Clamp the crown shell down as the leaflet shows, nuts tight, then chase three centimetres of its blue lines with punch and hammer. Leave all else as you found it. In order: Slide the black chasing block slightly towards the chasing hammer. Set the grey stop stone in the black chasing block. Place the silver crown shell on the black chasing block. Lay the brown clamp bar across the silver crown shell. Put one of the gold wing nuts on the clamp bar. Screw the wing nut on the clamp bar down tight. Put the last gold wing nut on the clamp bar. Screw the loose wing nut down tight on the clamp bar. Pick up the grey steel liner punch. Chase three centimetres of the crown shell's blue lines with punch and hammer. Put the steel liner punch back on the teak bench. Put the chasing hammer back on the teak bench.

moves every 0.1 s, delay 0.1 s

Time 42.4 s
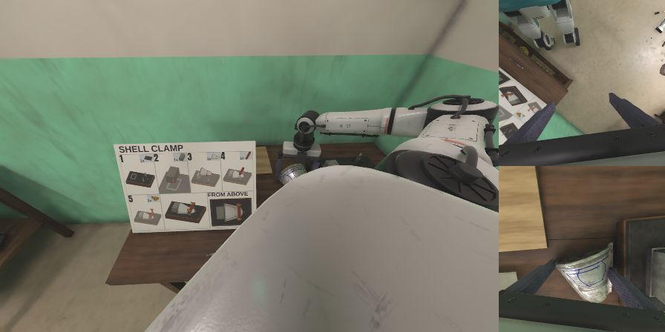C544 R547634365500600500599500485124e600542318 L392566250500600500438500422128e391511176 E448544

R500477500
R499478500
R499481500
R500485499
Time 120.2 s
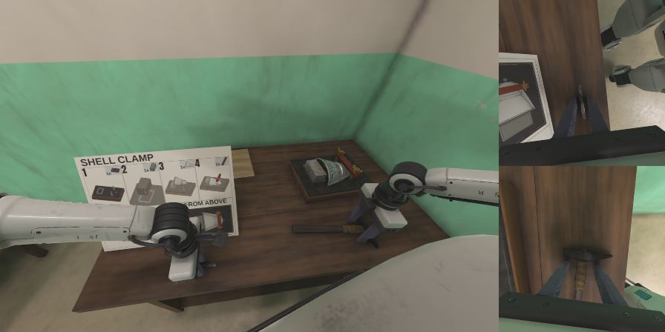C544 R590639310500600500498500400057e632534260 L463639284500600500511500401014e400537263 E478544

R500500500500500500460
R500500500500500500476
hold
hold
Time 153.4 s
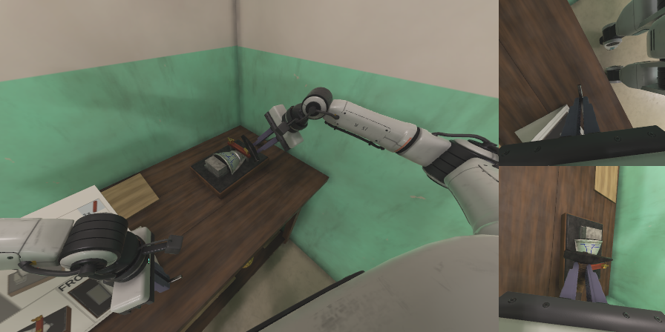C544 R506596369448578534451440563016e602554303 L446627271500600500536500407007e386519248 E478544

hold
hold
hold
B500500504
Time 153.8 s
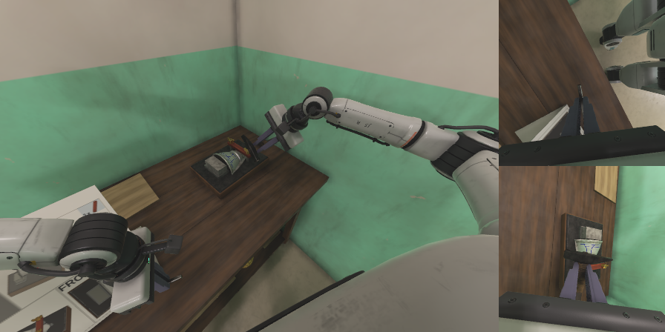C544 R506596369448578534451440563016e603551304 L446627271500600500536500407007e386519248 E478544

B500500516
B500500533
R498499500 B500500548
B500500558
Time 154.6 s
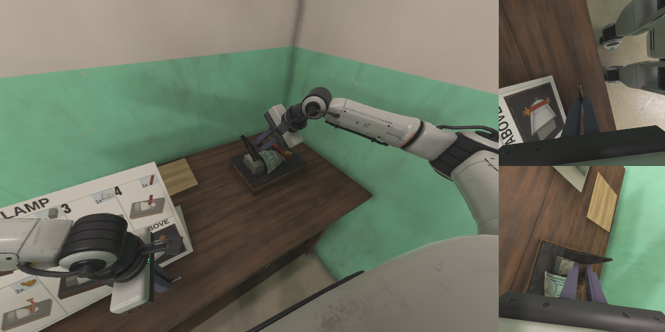C544 R505596369448578534451440563016e605551302 L446627271500600500536500407007e387519251 E478544

B500500536
B500500519
R502498500
R503499500 L501499501
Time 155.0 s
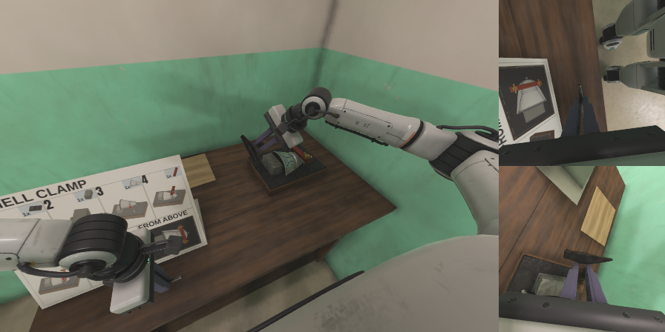C544 R505596369448578534451440563016e603551304 L446627271500600500536500407007e386519248 E478544

R502499500
L500500500
hold
hold
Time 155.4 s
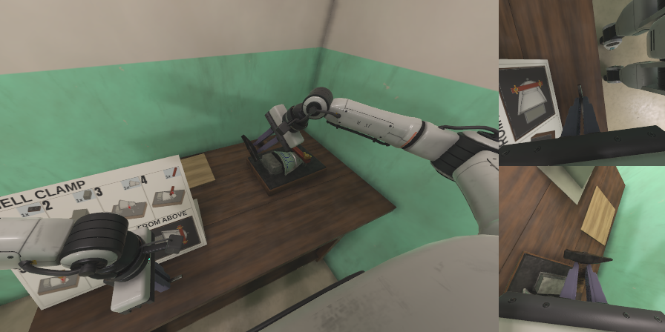C544 R506596369448578534451440563016e603551304 L446627271500600500536500407007e386519248 E478544

hold
R506496496498506500500 L499506498
R512493493495512499500 L498513497500499500500
R517493489492517499500 L499518497e497517502
R521496487490521499500 L500520498e494525500
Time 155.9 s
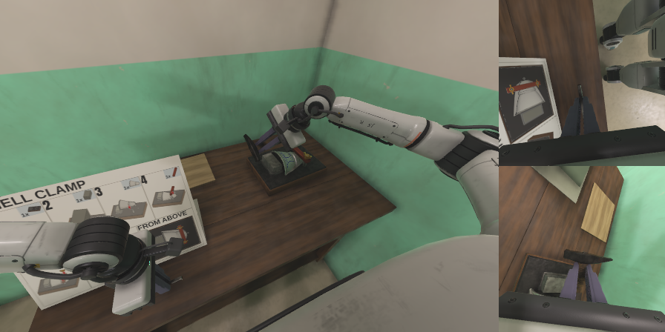C544 R508595367452580536457443570016e604550303 L445629270500600500537500407007e386521249 E478544

R524501485489523498500 L500519499
R525504484488525498500 L499515500
R525508484488525498500 L500510500
R525510483488525498500 L500505500
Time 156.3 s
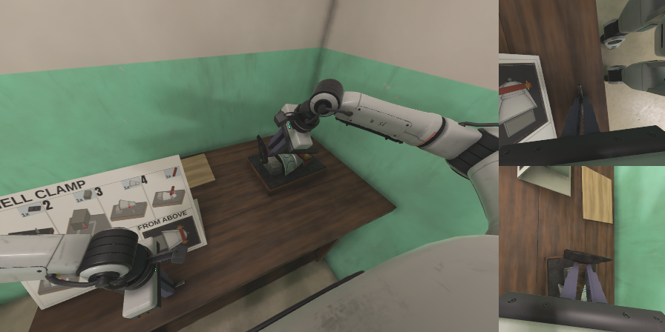C544 R519595361467587536484457589016e607548301 L445637270500600500537500407007e385530250 E478544

R525512482488525498500 L500502500
R525513482489525498500
R525513482489525498500
R524513482488526499500
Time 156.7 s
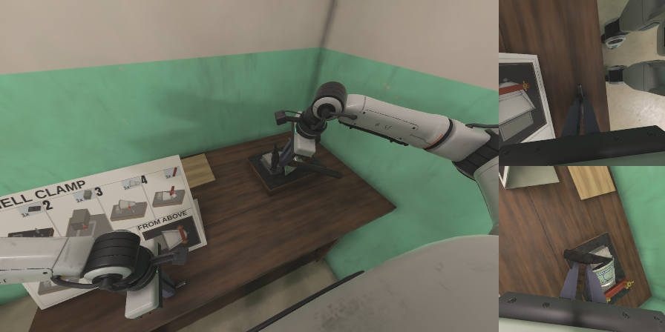C544 R530600353482594530520473594016e609548300 L445639270499600500537500407007e385531250 E478544

R524514481488526499500
R524517481488525498500
R524521481488525498500
R523525481488525498500
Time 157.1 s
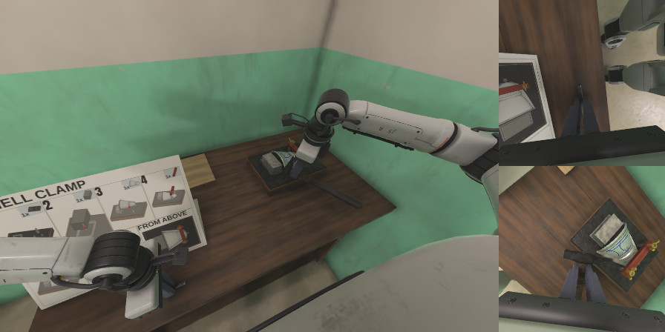C544 R540607345494598517555489583016e611548298 L445639270499600500537500407007e385531250 E478544

R521525483490525498500
R517523486492526498500
R513517489495526499500
R510511492497527500500
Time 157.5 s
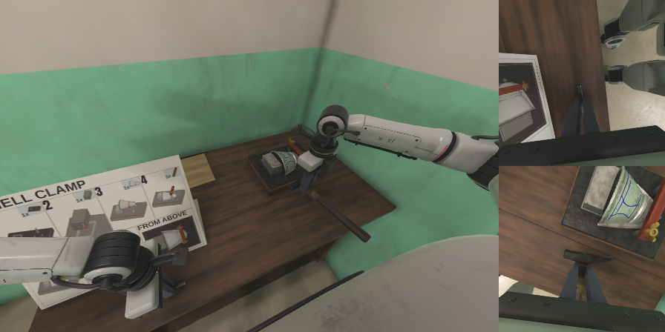C544 R549618337500600502583499555016e613550295 L445639270499600500537500407007e385531250 E478544

R507505494499527500500
R505502496500527500500
R505501496500528500500e504496496
R505502496500528500500e504496496
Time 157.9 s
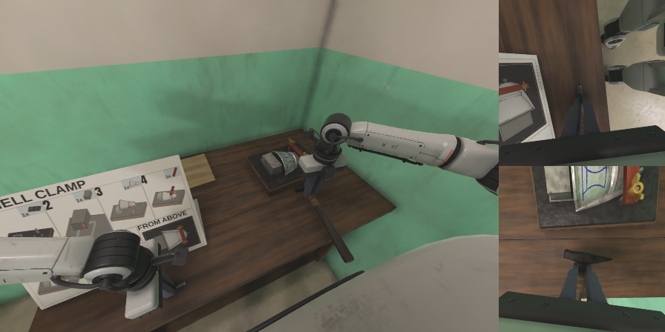C544 R553622334500600500599500517016e615550292 L445639270500600500537500407007e385531250 E478544

R505502496500528500500e505497495
R505502496500528500500e505497495
R505502496500527500500
R505502497500527500500
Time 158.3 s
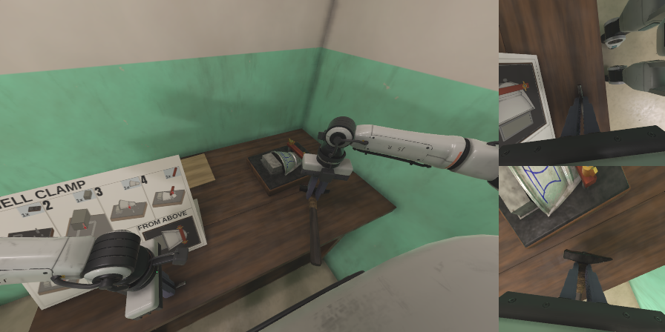C544 R555623332500600499596500473016e617548290 L445639270499600500537500407007e385531250 E478544

R505502496500528500500
R505501496500528500500
R505501497500528500500
R505502496500528500500
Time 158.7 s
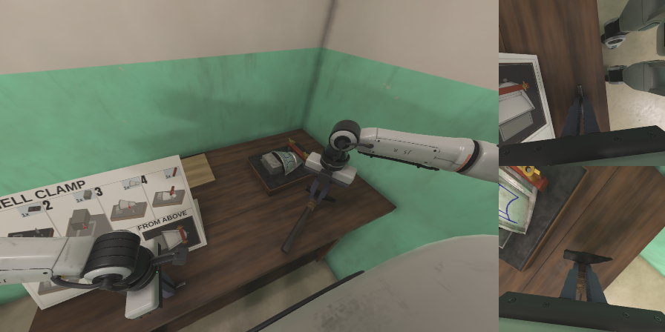C544 R558625331500600499576500435016e619548288 L445639270499600500537500407007e385531250 E478544

R505503496500527500500
R505503496500526500500
R504507497500522500500
R503512498500517500500
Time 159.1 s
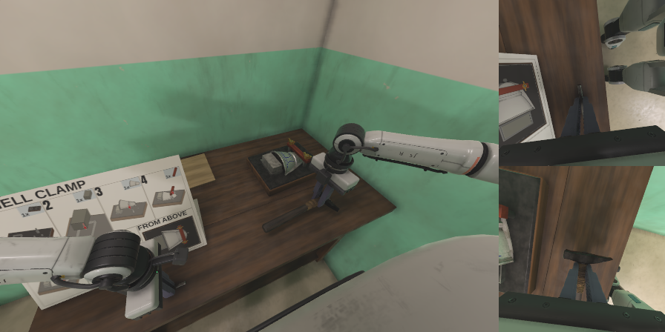C544 R560626329499600500543500410016e620547286 L445639270499600500537500407007e385531250 E478544

R503517499500511500500
R501520499500506500500
R500518499
R500514500
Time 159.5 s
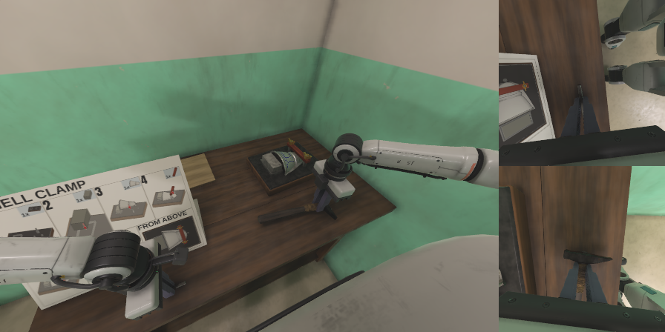C544 R561634328499600500525500403016e620548286 L445639270499600500537500407007e385531250 E478544

R500509500
R500505500
R500502500
hold
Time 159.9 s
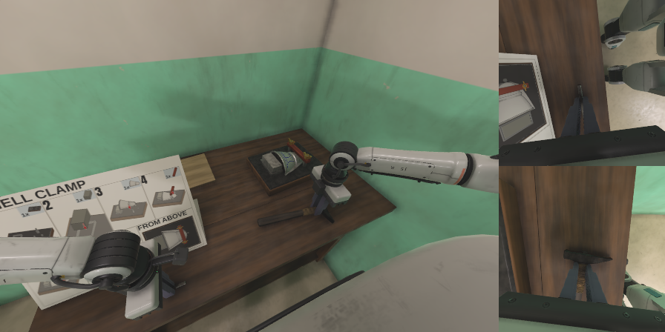C544 R561639328499600500525500403016e620550286 L445639270499600500537500407007e385531250 E478544

hold
R500500500500500500530 L500500500500500500523
hold
hold
hold
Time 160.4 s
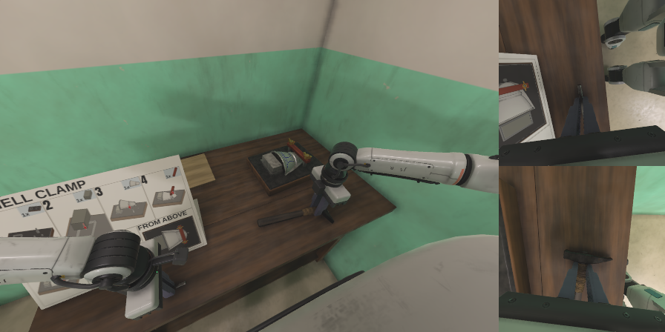C544 R561639329500600500525500403030e620550286 L445639270500600500537500407007e385531250 E478544

hold
hold
R500495499 L500495500
R500487499 L500487500
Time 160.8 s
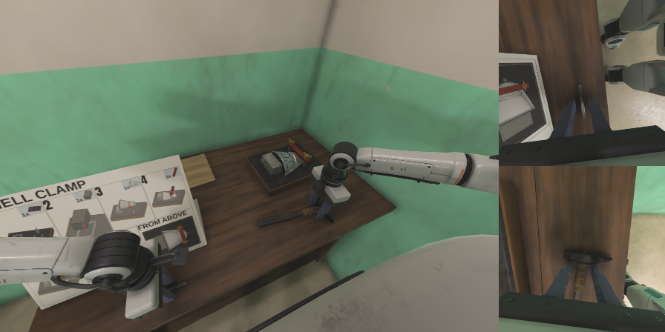C544 R561639328500600500525500403046e620550286 L445639270500600500537500407030e385531250 E478544

R500477500 L500477500
R500469500 L500468500
R500463500 L500463500
R500462500 L500462500e497474488
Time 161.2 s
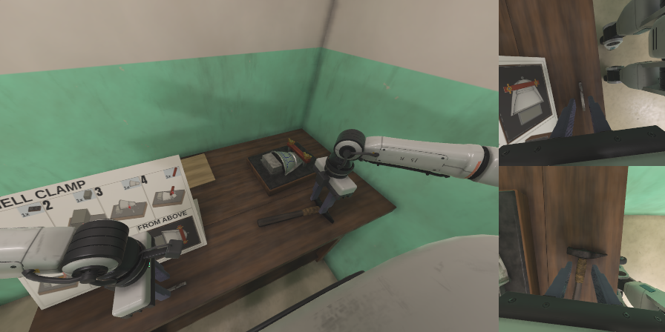C544 R561627328500600500525500403046e621547285 L445627270500600500537500407030e384525247 E478544

R500464500 L500464500
R500470500 L500470500
R500480500 L500480499
R500491500 L500492500
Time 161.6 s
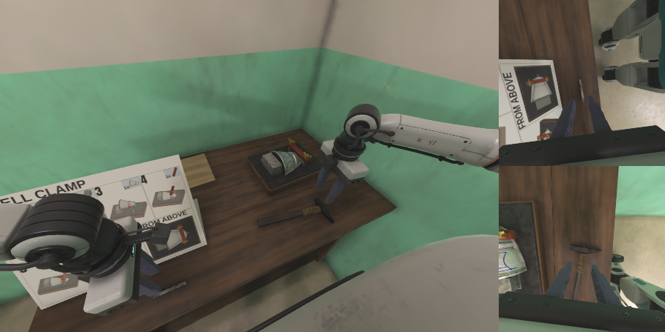C544 R561612328500600500525500403046e622544284 L445612270500600500537500407030e383515242 E478544

R500498500
hold
hold
hold
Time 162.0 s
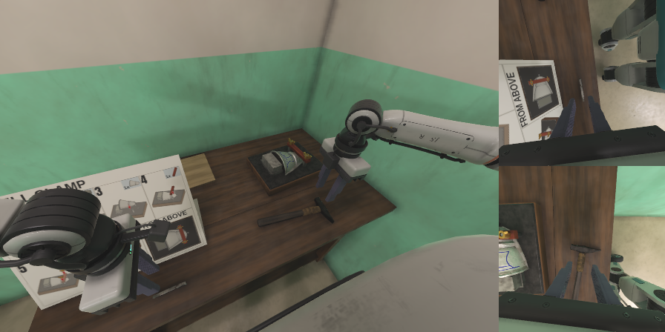C544 R561611328500600500525500403046e622543284 L445611270500600500537500407030e383514241 E478544

hold
hold
hold
hold
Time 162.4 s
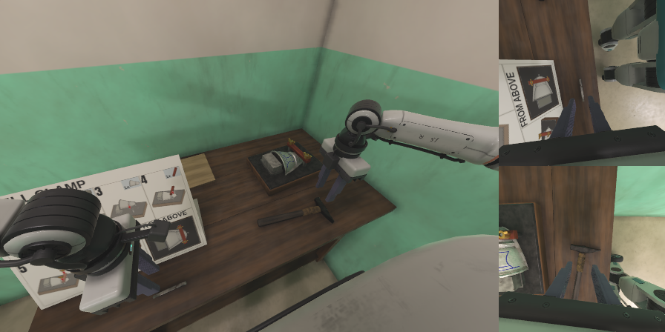C544 R561611328500600500525500403046e622543284 L445611270500600500537500407030e383514241 E478544

hold
hold
hold
hold
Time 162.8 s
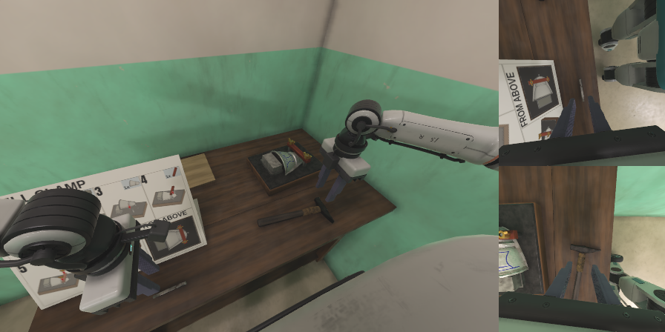C544 R561611328500600500525500403046e622543284 L445611270500600500537500407030e383514241 E478544

done
